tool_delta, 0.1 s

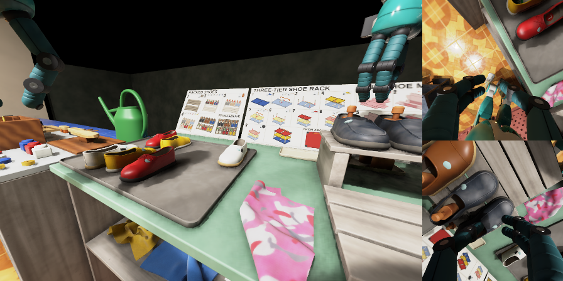R 316 -14 299, 2 100 5, -87 4 -49, 31, tips 0 -24 146, 12 24 147, -12 23 147. L -247 -5 191, 0 100 1, 90 0 43, 24, tips 0 21 146, 12 -20 146, -12 -20 146. Base. Head 0 15. Camera 203, 0 26 97, 100 0 0

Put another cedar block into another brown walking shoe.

R473441491501500500501t500500500i500500500m500500500 L500500500500500500501t500500500i500500500m500500500 B500500500
